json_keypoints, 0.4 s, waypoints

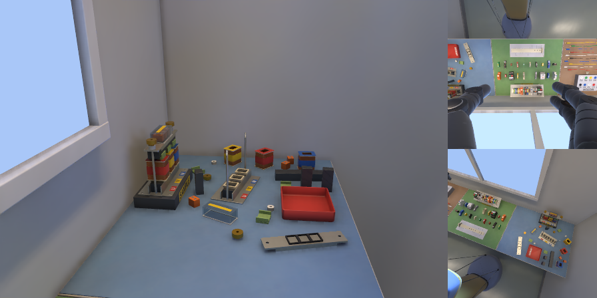R 611 140 1495, 0 1 -100, -1 100 1, 119, tips 0 -74 177, 15 68 178, -15 68 178. Base. Camera 562 317 1322, 20 -92 -34, -98 -21 -1
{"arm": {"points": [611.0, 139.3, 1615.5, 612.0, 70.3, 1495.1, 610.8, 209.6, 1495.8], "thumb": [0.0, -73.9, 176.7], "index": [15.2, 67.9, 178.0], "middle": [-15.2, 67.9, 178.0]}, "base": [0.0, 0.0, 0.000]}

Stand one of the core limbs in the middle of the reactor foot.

{"arm": {"points": [603.0, 57.6, 1560.5, 603.8, 2.9, 1440.6, 602.0, 111.9, 1440.4], "thumb": [0.0, -60.9, 176.7], "index": [15.2, 47.9, 178.0], "middle": [-15.2, 47.9, 178.0]}, "base": [-0.1, 0.1, 0.000]}
